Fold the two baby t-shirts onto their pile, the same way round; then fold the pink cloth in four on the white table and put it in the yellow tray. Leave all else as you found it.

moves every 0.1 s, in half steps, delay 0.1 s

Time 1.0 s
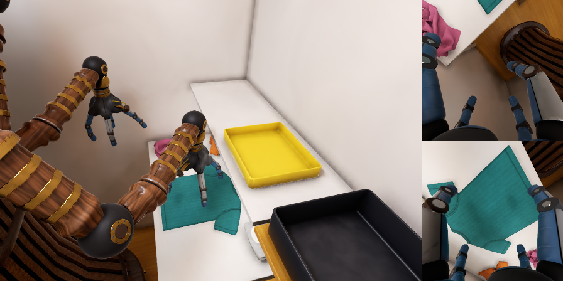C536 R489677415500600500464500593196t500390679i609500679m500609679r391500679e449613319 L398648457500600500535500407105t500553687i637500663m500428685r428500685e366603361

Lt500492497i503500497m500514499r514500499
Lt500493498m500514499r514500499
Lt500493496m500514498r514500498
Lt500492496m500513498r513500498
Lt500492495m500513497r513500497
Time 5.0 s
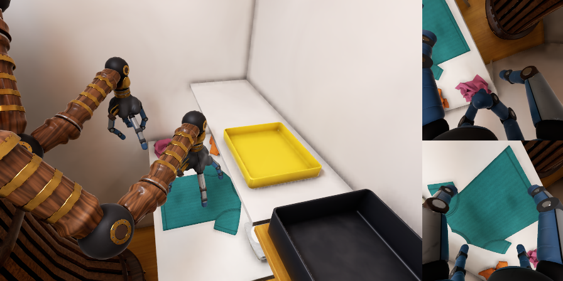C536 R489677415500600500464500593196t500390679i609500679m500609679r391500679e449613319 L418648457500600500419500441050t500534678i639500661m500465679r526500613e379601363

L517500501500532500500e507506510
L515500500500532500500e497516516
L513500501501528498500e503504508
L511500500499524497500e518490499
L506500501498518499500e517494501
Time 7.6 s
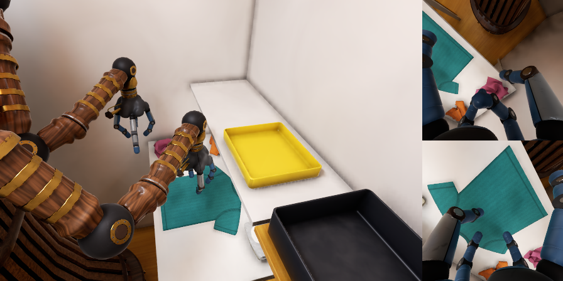C536 R489677415500600500464500593070t500460682i640500661m500550684r450500684e449613319 L424648457500600500404500474050t500534678i639500661m500465679r526500613e381602365

Rm500490497r513500497
Rm500493497r513500496
Rm500495498r513500496
Rm500496498r512500495
R497498501500502500500r512500495 L499502502
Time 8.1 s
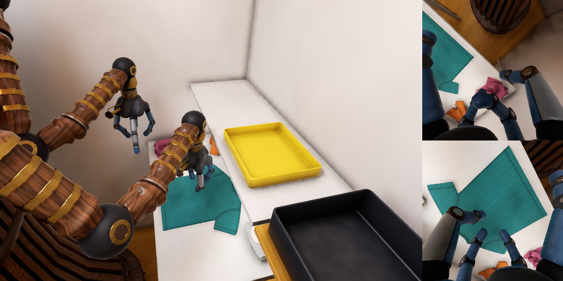C536 R489677415500600500464500593051t500465679i640500661m500536680r472500678e449613319 L424648457500600500404500474050t500534678i639500661m500465679r526500613e381602365

R496498500500508500500r512500494 L502504501
R494498499500514500500r512500494 L504506502498500499500
R492498499500518500500r511500494 L504510500
R491500500500522500500r511500493 L509514500498500499500
R489500500499528497500r511500493 L512518499496500498500
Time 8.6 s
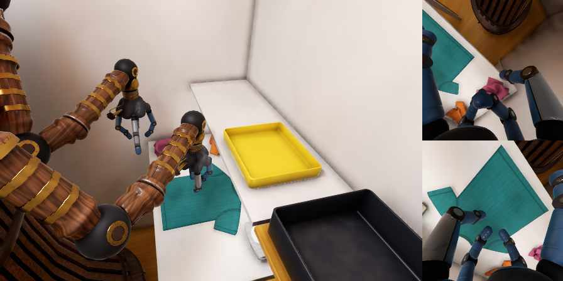C536 R488677415499600500475499597050t500465679i640500661m500535679r488500670e447614319 L425650457500600499404500474050t500534678i639500661m500465679r526500613e382602366

R492500499499532497500r510500492 L513518499496500498500
R491500500500534500500r510500492 L513520499496500498500
R491500500500534500500r510500492 L513520499496500498500
R491498500500532500500r509500491 L513520499495500498500
R491500500500532500500r509500491 L513520499495500498500e516498507
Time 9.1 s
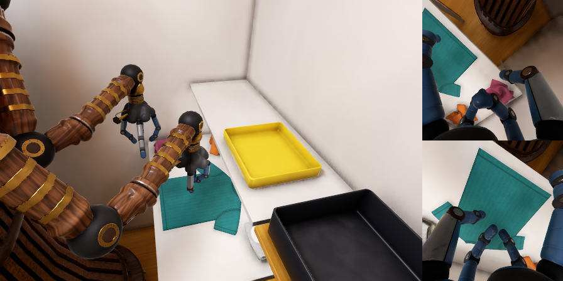C536 R486677414500600500509500600050t500465679i640500661m500535679r505500656e440618321 L430657457501600495404500474050t500534678i639500661m500465679r526500613e385602368

R495500502500534500500r508500491 L512520499495500498500e516498507
R495500502498534499500r508500491 L512520497495500498500e514500508
R495500502498532499500r508500490 L514520498495500498500e511502509
R494500504501532498500r507500490 L512520497495500498500e513500510
R495500502501532498500r507500490 L512520497495500498500
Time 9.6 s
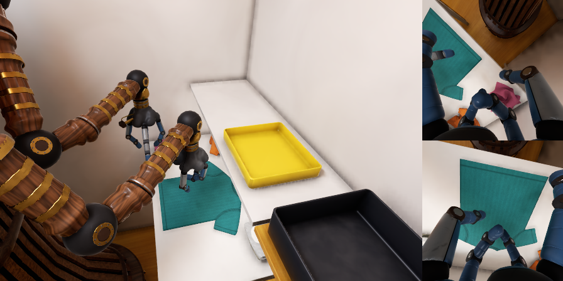C536 R485677415500600500540500592050t500465679i640500661m500535679r517500642e436619324 L435662456502599489404500474050t500534678i639500661m500465679r526500613e388602370

R495500502500532500500r506500490 L512520497493500497500
R496500505500534500500r506500490 L512520497493500497500
R498502505500534500500r505500489 L511520496493500497500
R498502505500532500500r504500490 L511520496493500497500
R496500505500532500500r503500492 L511520496493500497500
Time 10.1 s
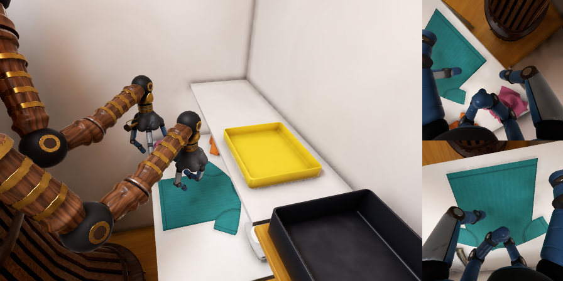C536 R484678416500600500565500576050t500465679i640500661m500535679r525500627e434620326 L438668455504598483404500474050t500534678i639500661m500465679r526500613e390602372

R496500505501532498500r501500494 L511520496495500498500
R497502507501532498500r500500495 L511520494493500497500
R498502510502532501500r500500496e504498506 L512520492493500497500e518498513
R499504513505532502500r500500496e506498505 L510522492490500498500e518498513
R499504517507532503500r499500496 L510522492490500498500e518500515
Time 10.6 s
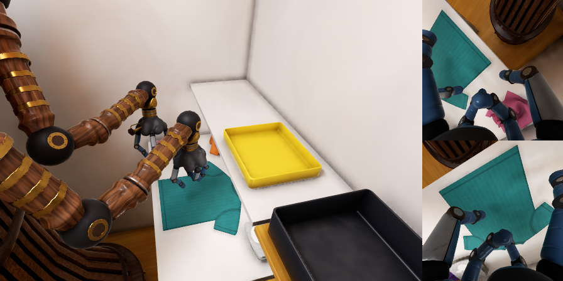C536 R484679419499600502587500550050t500465679i640500661m500535679r527500618e432621328 L442674453506597475404500474050t500534678i639500661m500465679r526500613e394603375

R499506522509532504500r499500496 L510520493491500496500e510504516
R500506524509532504500r499500497 L510520492491500496500e503510519
R501506527512530503500 L510520492489500495500e496516523
R503506528514530502500 L509520491488500497500e496516524
R501508531514530502500 L509518491488500497500e498514523
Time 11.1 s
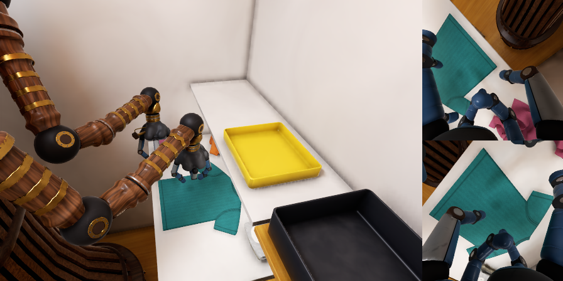C536 R485681426497599512598500522050t500465679i640500661m500535679r526500613e431621330 L446680450509594466403500474050t500534678i639500661m500465679r526500613e395605380

R503510532516528503500 L509520491489500495500e504510521
R504510535517528501500 L509520491489500495500e501512522
R504510535518528499500 L509520491488500497500e490520528
R503512537519528497500 L508520493488500497500e480526535
R507512538519528497500 L508520493487500494500e477528536
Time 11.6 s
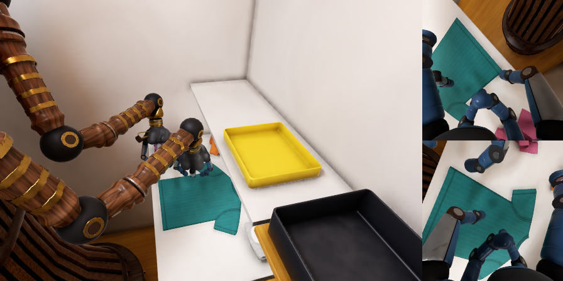C536 R487684436501596527600500494050t500465679i640500661m500535679r526500613e427622331 L449686447511589456403499474050t500534678i639500661m500465679r526500613e392610387

R508514541520528496500 L508520493487500494500e477526536
R511516544520528496500 L507522494489498495500e476526538
R518518548520526494500 L507522494489498495500e474526539
R526522554524524491500 L507520494487500494500e474526543
R531526558524524491500 L506518496487500494500e473524545
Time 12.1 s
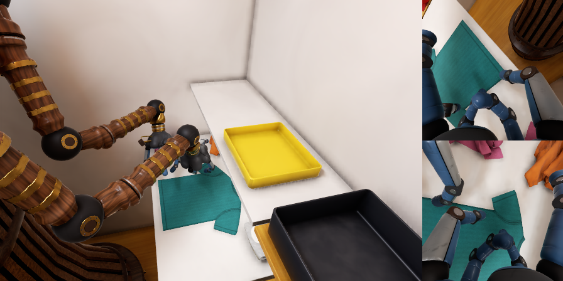C536 R492689450513590542595500469050t500465679i640500661m500535679r526500613e425623333 L452692445514583446403500474050t500534678i639500661m500465679r526500613e385617397

R536526562525524489500 L504518495489500495500e471524544
R535524558523520488500 L504518495491500496500e472522542
R531522549521516488500 L503514497491498496500e476518538
R524516539518512490500 L501510498493498497500e482512531
R515512529512508492500 L499506497495500498500e487510525
